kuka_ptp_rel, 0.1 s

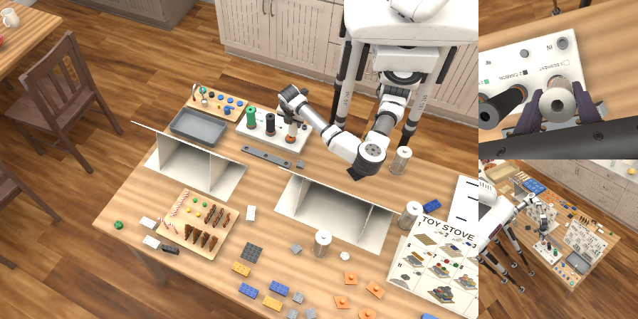R joints 14 96 84 123 69 86 63, 287 -368 981, -23 9 -97, 35 94 0, 39. Torso joints 661. Base. Camera 1329 -351 2249, -55 -14 -82, -14 99 -8

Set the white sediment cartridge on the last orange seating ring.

PTP_REL {A1 0.32, A2 -0.20, A3 0.42, A4 -0.43, A5 0.39, A6 -0.15, A7 0.20}
GRIP(29.3)
